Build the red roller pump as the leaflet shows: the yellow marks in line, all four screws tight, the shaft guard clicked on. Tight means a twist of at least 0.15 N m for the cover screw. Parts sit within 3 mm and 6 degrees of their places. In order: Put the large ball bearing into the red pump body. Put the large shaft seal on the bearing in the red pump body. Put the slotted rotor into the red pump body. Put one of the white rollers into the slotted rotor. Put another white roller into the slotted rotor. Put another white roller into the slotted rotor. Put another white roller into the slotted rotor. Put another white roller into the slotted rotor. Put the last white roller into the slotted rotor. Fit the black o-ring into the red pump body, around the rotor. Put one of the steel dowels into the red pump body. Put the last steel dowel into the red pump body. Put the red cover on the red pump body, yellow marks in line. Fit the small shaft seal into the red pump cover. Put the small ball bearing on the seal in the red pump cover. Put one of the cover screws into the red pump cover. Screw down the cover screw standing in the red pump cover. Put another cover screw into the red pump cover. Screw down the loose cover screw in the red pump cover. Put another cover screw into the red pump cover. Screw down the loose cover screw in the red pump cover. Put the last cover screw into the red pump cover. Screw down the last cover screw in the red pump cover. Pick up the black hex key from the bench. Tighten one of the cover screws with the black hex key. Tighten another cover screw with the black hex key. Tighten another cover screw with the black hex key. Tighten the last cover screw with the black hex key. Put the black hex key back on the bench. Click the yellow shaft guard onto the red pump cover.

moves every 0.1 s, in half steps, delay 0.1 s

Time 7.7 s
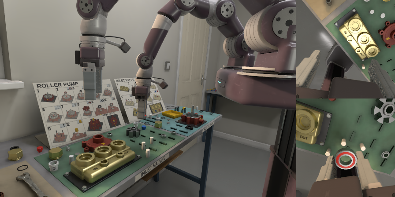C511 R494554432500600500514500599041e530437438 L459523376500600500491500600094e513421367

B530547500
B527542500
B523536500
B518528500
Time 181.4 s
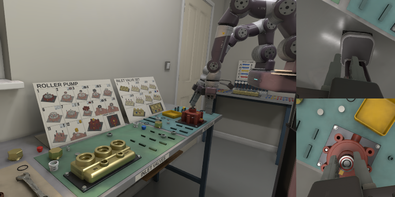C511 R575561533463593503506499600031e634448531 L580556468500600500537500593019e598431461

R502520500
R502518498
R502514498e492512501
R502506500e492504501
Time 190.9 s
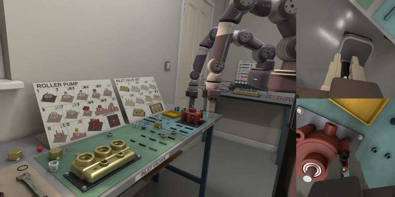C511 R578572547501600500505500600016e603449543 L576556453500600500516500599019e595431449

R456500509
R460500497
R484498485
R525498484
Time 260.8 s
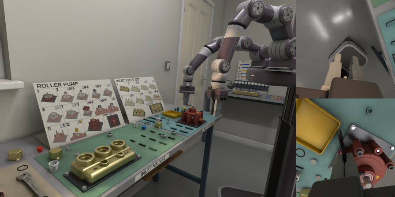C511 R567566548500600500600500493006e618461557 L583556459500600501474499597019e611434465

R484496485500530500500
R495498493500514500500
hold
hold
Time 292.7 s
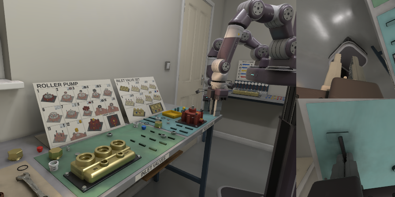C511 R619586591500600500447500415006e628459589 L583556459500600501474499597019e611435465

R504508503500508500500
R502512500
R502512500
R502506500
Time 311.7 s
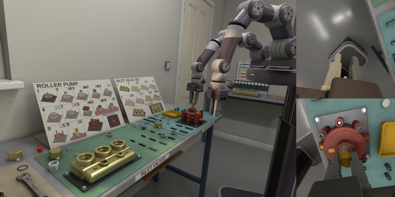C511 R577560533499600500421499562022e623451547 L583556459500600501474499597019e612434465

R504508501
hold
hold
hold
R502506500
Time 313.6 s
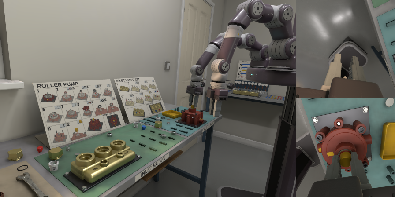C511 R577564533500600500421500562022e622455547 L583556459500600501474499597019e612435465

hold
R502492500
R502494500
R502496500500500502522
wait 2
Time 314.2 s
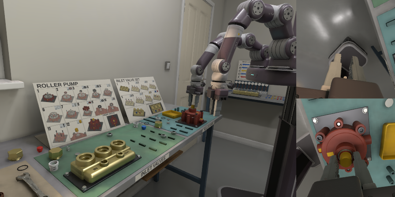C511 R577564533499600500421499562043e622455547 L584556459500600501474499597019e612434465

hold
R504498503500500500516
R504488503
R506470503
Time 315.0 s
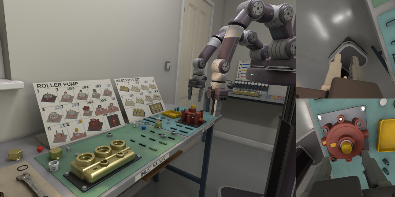C511 R579552533498600500421499562060e625445548 L583556459500600501474499597019e612435465

R548452516
R534470512
R519486507
hold
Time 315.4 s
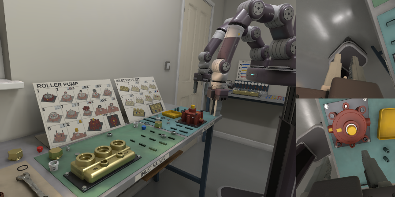C511 R587543536498600500421499562060e631433550 L584556459500600501474499597019e612435465

hold
R502498502
hold
hold
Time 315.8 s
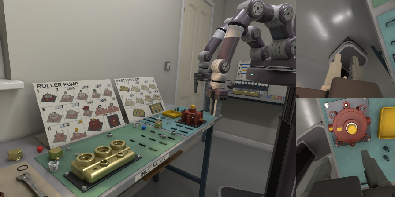C511 R588543536499600500421499562060e631432550 L583556459500600501474499597019e611435465

hold
hold
hold
hold
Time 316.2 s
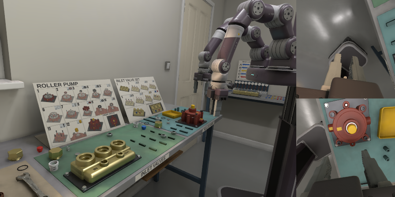C511 R588543536499600500421499562060e631432550 L583556459500600501474499597019e612435465

hold
hold
hold
hold
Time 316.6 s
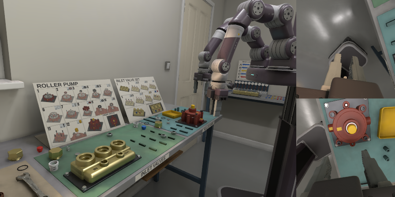C511 R588543536499600500421499562060e631432550 L583556459500600501474499597019e612435465

done
